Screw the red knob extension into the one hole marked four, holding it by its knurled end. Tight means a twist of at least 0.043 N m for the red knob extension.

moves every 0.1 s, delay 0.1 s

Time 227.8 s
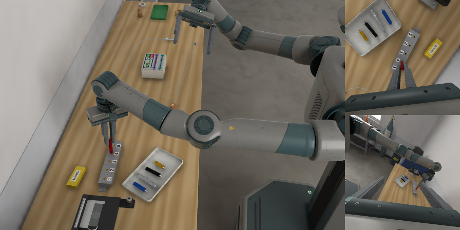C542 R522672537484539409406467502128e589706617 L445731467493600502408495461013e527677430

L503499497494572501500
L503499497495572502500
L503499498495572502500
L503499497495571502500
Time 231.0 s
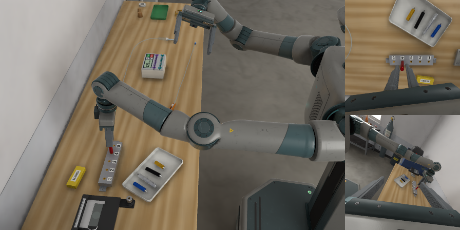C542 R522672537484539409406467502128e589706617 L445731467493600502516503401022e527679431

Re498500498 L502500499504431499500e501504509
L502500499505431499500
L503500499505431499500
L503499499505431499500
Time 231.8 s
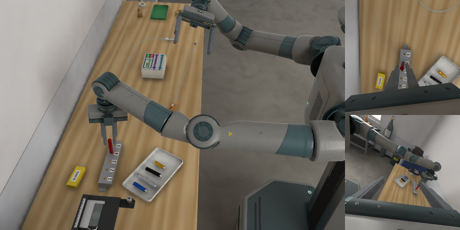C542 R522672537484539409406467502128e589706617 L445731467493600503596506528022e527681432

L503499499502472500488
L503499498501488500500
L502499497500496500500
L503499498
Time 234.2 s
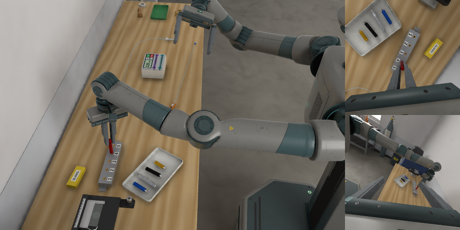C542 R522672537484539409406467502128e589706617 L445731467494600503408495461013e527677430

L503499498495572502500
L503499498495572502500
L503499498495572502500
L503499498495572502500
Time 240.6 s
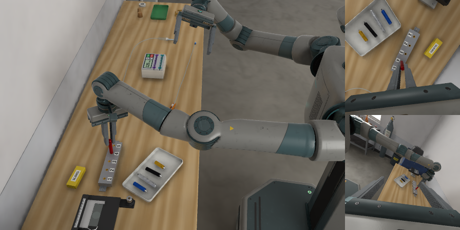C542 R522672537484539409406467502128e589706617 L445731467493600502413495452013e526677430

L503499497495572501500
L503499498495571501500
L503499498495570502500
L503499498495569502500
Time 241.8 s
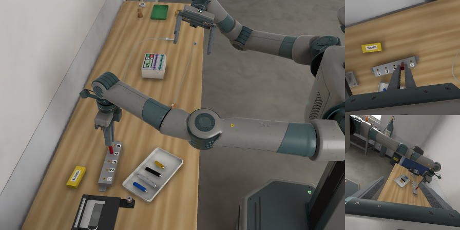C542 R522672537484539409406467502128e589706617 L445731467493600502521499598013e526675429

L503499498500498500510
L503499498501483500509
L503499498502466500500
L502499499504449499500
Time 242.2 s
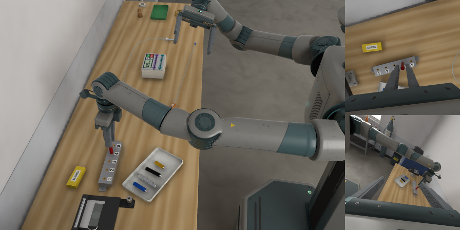C542 R522672537484539409406467502128e589706617 L445731467493600502520500598023e526675429

L502499499504439499500
Re498501498 L502499499505433499500e501503511
L503499499505431499500
L503499499505431499500
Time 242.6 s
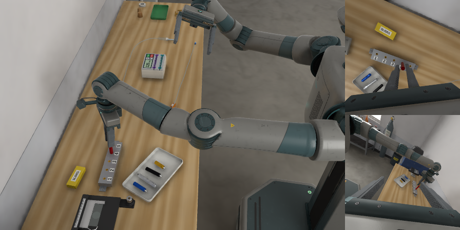C542 R522672537484539409406467502128e589706617 L445731467493600501450495586022e526676429

L503500498505431499500
L502499499505431499500
L502499499505431499500
L502499499505431499500
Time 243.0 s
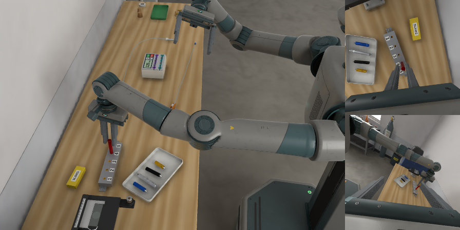C542 R522672537484539409406467502128e589706617 L445731467493600501405493530022e526677429

L502499499505431499500
L502499499505431499500
L502499499505431499500
L502499499505431499500
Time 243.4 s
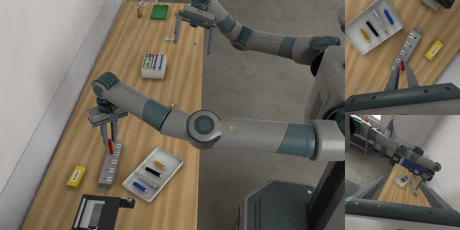C542 R522672537484539409406467502128e589706617 L445731467493600502421496439022e527677430

Re498501498 L502499498505430499500e501504509
Re500498501 L502499498505430499500
L503500499505431498500
L503500499505431499500
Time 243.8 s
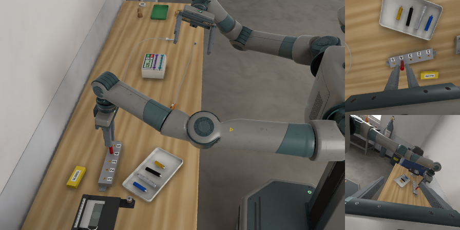C542 R522672537484539409406467502128e589706617 L445731467493600502494502400022e527679431

L503499499504431499500
L503499499504431499500
L502499499505431498500
L502499499505431499500
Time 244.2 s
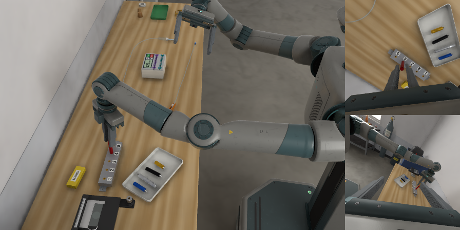C542 R522672537484539409406467502128e589706618 L445731467493600502571506430022e527680431

L502499499505431499500
L503499498504431499500
L503499498505433498500
L502499499505437499500
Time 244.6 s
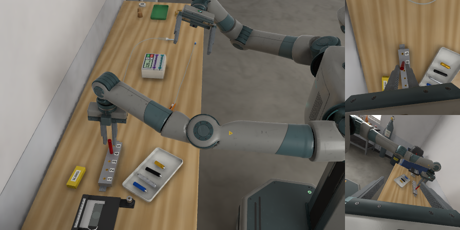C542 R522672537484539409406467502128e589706618 L445731467493600502600507507022e527681432

L502500499503453499500
L502500499502472499488
L503499499501488500500
L503499499500498500500
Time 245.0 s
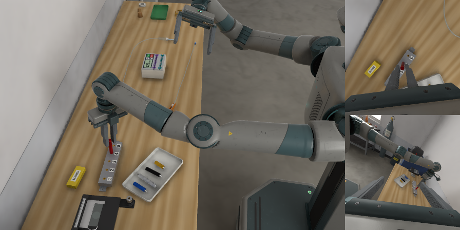C542 R522672537484539409406467502128e589706618 L445731467493600502579504561019e527681433

L502499499499521501500
L502499499497545501497
L503499499496563501506
L503499499495569502500
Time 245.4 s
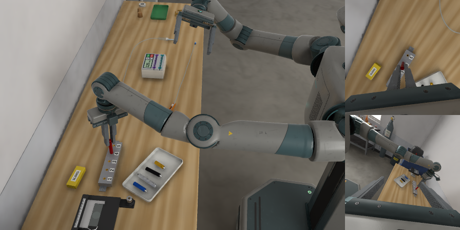C542 R522672537484539409406467502128e589706618 L445731467493600502583504555013e527681432

L503499499495571502500e501499505
L503499499495571502500
L503499499495571502500
L504499499495571502500
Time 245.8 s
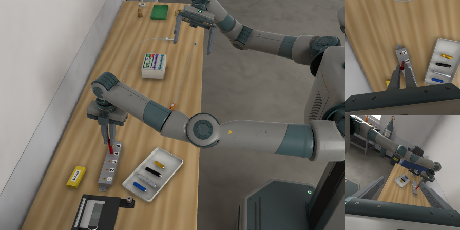C542 R522672537484539409406467502128e590706618 L445731467494600502593507465013e527680432

L504499499496571501500
L504499499496571501500
L504499499495571501500
L504499498495571501500
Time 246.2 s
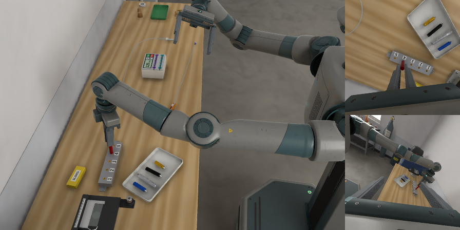C542 R522672537484539409406467502128e590706618 L445731467493600502533504406013e527679431

L505499498495571501500
L504499498495571501500
L504499498495571501500
L504498497495571501500
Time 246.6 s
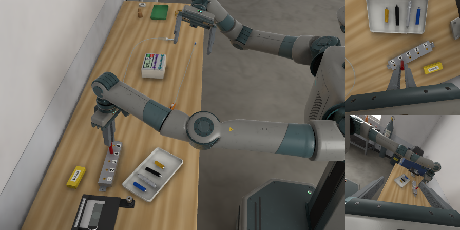C542 R522672537484539409406467502128e590706618 L445731467493600502459499409013e527678430

L504498497495571501500
L504498497494571501500
L503498498494571501500
L503498498494571502500
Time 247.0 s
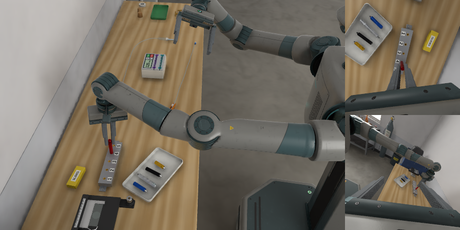C542 R522672537484539409406467502128e590706618 L445731467494600503402494484013e526677430

L503498498495571502500
Re498500498 L503498498496571502500e500502503
L503498498495571501500
L503498498495571502500
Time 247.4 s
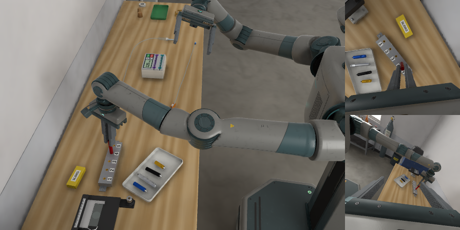C542 R522672537484539409406467502128e590706618 L445731467493600502418493556013e526676430

L503498498495570502500
L503498498496567501500
L503498498497549501500
L503498498498526501500
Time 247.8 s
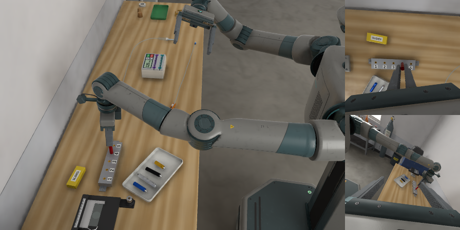C542 R522672537484539409406467502128e590706618 L445731467493600502500498600013e526676429

hold
hold
hold
L503498498501483499510
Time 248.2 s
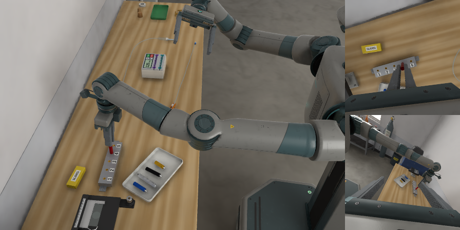C542 R522672537484539409406467502128e590706618 L445731467493600502523500597013e526676429

L503498498502465499509
L503499498504447499500
L503500499505438499500
L502500499505433499500
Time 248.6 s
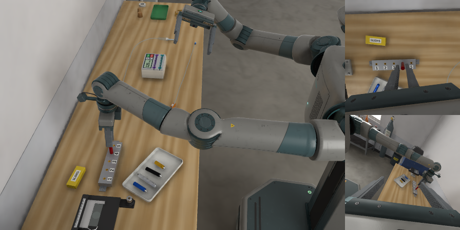C542 R522672537484539409406467502128e590706618 L445731467493600502489497599022e526676429

L502499499505431498500
L503499499505431498500
L503499499505431499500
Re498501498 L503499499505431499500e500506506
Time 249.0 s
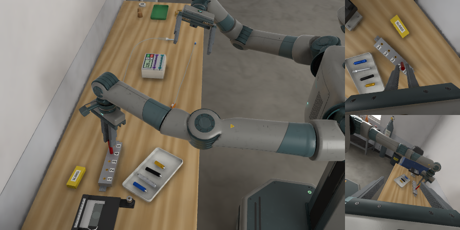C542 R522672537484539409406467502128e590706618 L445731467494600502419494558022e526676430

L502499498505430499500
L502500499505430499500
L502499499505431499500
L502499499505431499500
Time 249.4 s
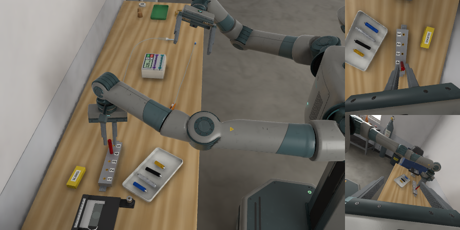C542 R522672537484539409406467502128e589706618 L445731467493600502403494477022e526678430

L502499498505431499500
L502499499505431499500
L502499499505431499500
L502499499505431499500
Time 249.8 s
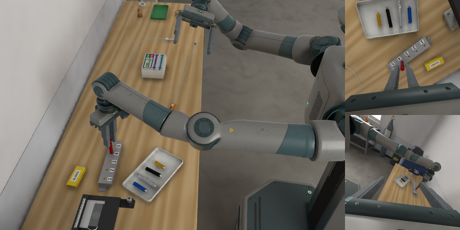C542 R522672537484539409406467502128e589706618 L445731467493600502453499412022e527679430

L502499499505431499500
L502499499505431499500
L502499499505431499500
L503499498505431499500e500503508
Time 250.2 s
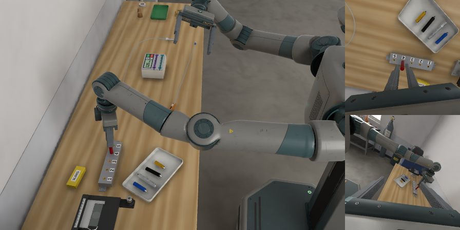C542 R522672537484539409406467502128e589706618 L445731467493600502535504406022e527679430

L502499498505431499500
L503500499505431499500
L503500499505431498500
L503499499505431498500
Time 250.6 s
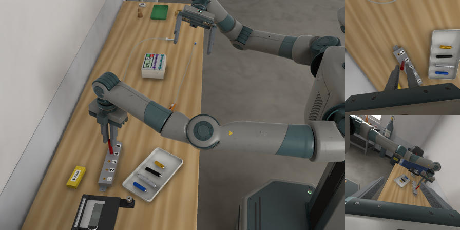C542 R522672537484539409406467502128e589706618 L445731467492600502593508465022e527681431

L502499499505432499500
L502499499504437499500
L502500499503453499500
L502499499502472499488
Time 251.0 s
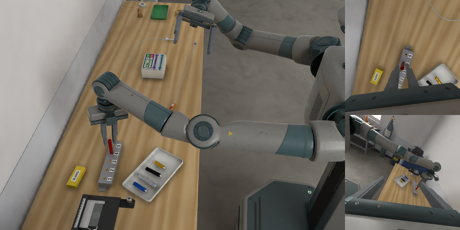C542 R522672537484539409406467502128e589706618 L445731467493600502589506545022e527681432

L503499498501488500500
L503499498
hold
L503499498500502500496
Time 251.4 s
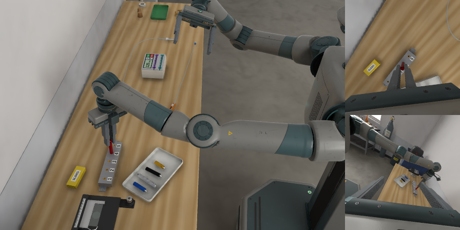C542 R522672537484539409406467502128e589706618 L445731467493600502575504566013e527681433

L503499498499522501500
L503499498497545501500e500498504
L503499498495563501500
L503499499494570502500
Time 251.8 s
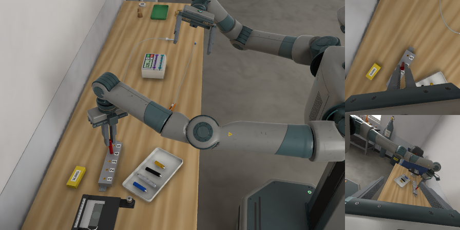C542 R522672537484539409406467502128e589706618 L445731467493600503588505548013e527682432

L503499499494571502500
L503499499495572502500
L503499499495572502500
L503499499495572502500
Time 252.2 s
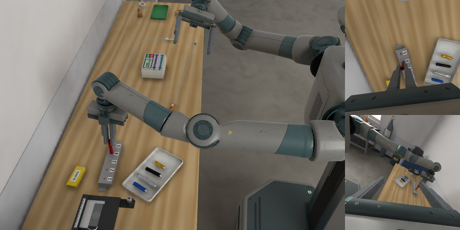C542 R522672537484539409406467502128e589706618 L445731467493600501594507465013e527680432

L503499499495572501500
L504499498495572501500
L504499498495572501500
L504499498496571501500e501499503
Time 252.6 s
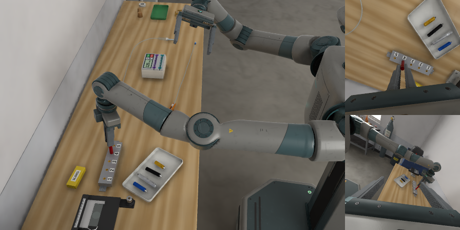C542 R522672537484539409406467502128e589706618 L445731467493600501533504406013e527679431

L504499498495570501500
L504499498495570501500
L504499498495569501500
L504499498495569501500
